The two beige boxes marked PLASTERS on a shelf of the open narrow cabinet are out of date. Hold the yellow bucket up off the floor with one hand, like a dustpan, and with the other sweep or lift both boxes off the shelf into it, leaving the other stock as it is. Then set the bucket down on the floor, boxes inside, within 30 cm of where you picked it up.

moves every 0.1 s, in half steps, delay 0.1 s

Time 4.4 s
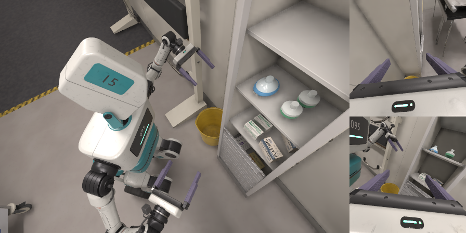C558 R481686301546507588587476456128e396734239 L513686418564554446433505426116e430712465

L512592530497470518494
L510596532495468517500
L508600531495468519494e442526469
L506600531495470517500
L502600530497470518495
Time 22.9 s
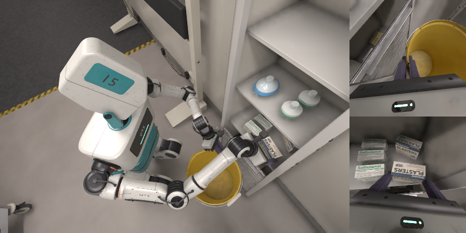C558 R576715324563575519530500404098e473690274 L531750330544583465455486412009e485722422

hold
R487494496
R469488491
R449484484
R431480479
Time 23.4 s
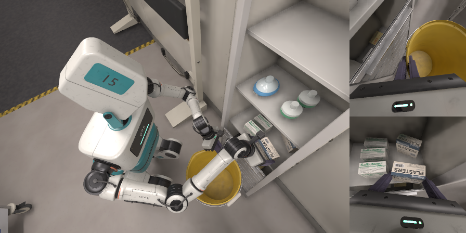C558 R567712321563575519529500404098e471693269 L531750330544583464455486412009e485722422

R420484475499496504500
R412494471498492508500
R407512468495488511500
R402528464494482515500
R403538462493478519500e462530450
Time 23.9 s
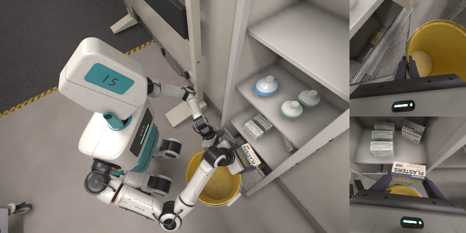C558 R545713313556580522538499407098e463701253 L531750330544583464455486412009e485722422

R401540462492476521500
R401542462492476521500
R403544460493476519500
R408554466493478519500
R419566471493480519500e453510452
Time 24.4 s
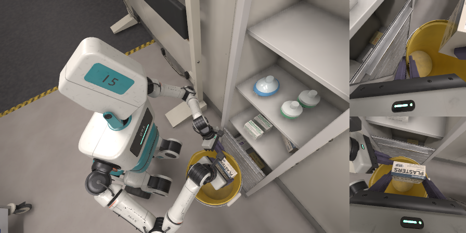C558 R517727302535590526558501419098e451707240 L531750330544583465455486412009e485722422

R448584485496484515500e458512463
R477598500497490510500
R503602511
R518600517499498502500
R523598521
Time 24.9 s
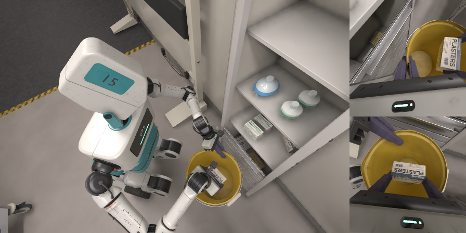C558 R514751303527592527563504423098e443714238 L530750330544583465455486412009e485722422

R522596519
R522596519
R522594519
R522588519
R520580516
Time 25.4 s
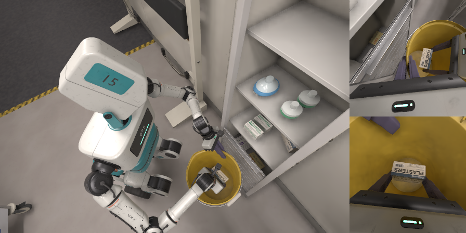C558 R520778308527593527564504423098e442722245 L531750330544583465455486412009e485722422

R517566515
R513554512501502498518
R510538507
R505522504
R503508503
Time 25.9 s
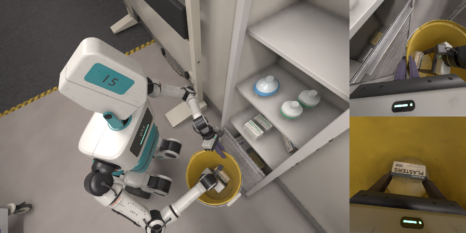C558 R523791311528592527563504422116e442725251 L531750331544583465455486412009e485722422

hold
R500500500
L500496500495500503500
hold
hold
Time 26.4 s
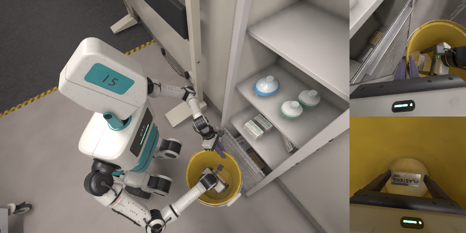C558 R523791311528592527563504422116e442726251 L531750331543583464455485412009e485722422

R495482496 L499496498
R490460491
R485432486e494488476
R480412482
R476400481
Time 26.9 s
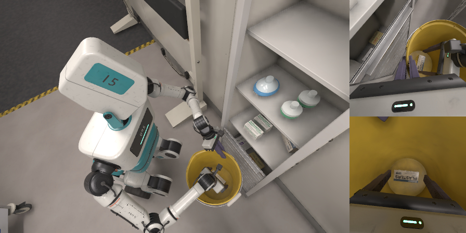C558 R520778308528592527563503422116e441723245 L531750330543583464455485412009e485722422

R476398481
R477398479
R477396479
R477396479
R480396482
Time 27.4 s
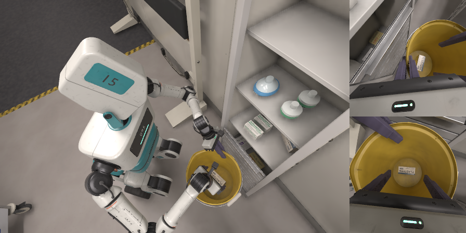C558 R513746302528592527563503422116e443714237 L531750330543583464455485412009e485722422

R498396485502504499500
R521400491505510495500e531466502
R550412499510516493500e537472517
R576424509513520489500
R591434517513522485500
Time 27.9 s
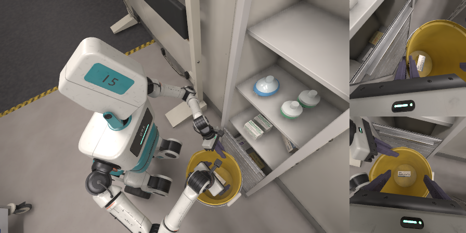C558 R523724301536588529554506416116e451704238 L531750330543583464455485412009e485722422

R594440526514524481500
R592442536515524477500
R589444546515522475500
R586446557514522473500
R582450564512522470500
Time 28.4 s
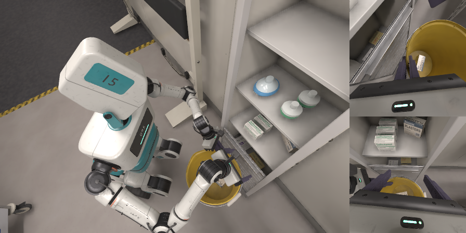C558 R547708312559575530536509407116e462700249 L531750330543583464455485412009e485722422

R577456565511520470500
R577462559509520467500
R577468551506518464500
R576476542502516463500
R571484534500514465500e510504538
